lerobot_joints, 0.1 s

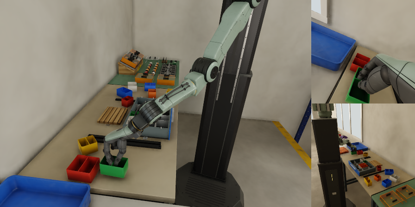R joints 27 33 44 -35 -52 79, 674 -385 81, 22 -2 -98, 7 -100 3, 0, tips 19 47 149, 31 63 150, 8 65 149, -13 49 72. Torso joints 832. Base. Camera 1214 -26 653, -85 -30 -43, -35 94 4
{"j1.pos": 26.7, "j2.pos": 33.2, "j3.pos": 44.3, "j4.pos": -35.3, "j5.pos": -51.8, "j6.pos": 79.3, "grip.pos": 0, "thumb_x.pos": 19.4, "thumb_y.pos": 46.8, "thumb_z.pos": 148.5, "index_x.pos": 31.3, "index_y.pos": 62.7, "index_z.pos": 150.1, "middle_x.pos": 7.7, "middle_y.pos": 65.2, "middle_z.pos": 149.3, "ring_x.pos": -13.4, "ring_y.pos": 49.1, "ring_z.pos": 72.1, "t1.pos": 832.0, "forward.pos": 0.0, "left.pos": 0.0, "turn_left.pos": 0.0}

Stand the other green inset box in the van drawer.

{"j1.pos": 26.7, "j2.pos": 31.1, "j3.pos": 55.0, "j4.pos": -31.9, "j5.pos": -59.0, "j6.pos": 73.5, "grip.pos": 0, "thumb_x.pos": 20.7, "thumb_y.pos": 62.0, "thumb_z.pos": 143.2, "index_x.pos": 29.2, "index_y.pos": 54.9, "index_z.pos": 147.1, "middle_x.pos": 8.0, "middle_y.pos": 59.6, "middle_z.pos": 146.9, "ring_x.pos": -13.4, "ring_y.pos": 50.1, "ring_z.pos": 69.2, "t1.pos": 832.0, "forward.pos": 0.0, "left.pos": 0.0, "turn_left.pos": 0.0}
